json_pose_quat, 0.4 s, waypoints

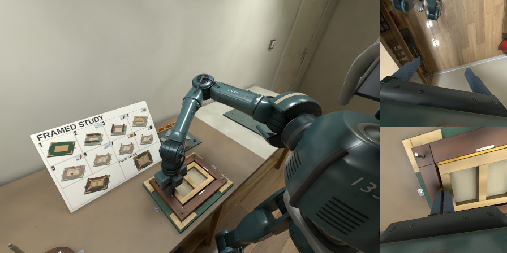R 417 -230 850, 0 0 -100, -86 -50 0, 4. L 349 290 1057, 0 0 -100, 0 100 0, 110. Base. Camera 466 165 1432, -21 -79 -57, -98 21 6
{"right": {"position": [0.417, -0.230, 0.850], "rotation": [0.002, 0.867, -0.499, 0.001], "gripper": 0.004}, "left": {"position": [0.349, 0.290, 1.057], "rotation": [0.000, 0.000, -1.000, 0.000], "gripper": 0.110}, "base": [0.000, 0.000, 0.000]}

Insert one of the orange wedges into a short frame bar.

{"right": {"position": [0.417, -0.230, 0.848], "rotation": [0.000, 0.867, -0.499, -0.002], "gripper": 0.018}}
